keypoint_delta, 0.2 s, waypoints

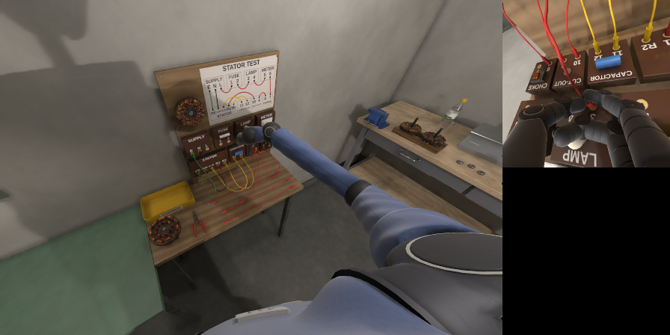R -35 654 866, -11 65 75, -99 -1 -14, 0, tips 0 -12 167, 15 4 172, -15 -25 120. Base. Head -20 45. Camera 930, 0 72 70, 100 0 0

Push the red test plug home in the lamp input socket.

R496498507499500500499500500t500507497i500488494m500500500
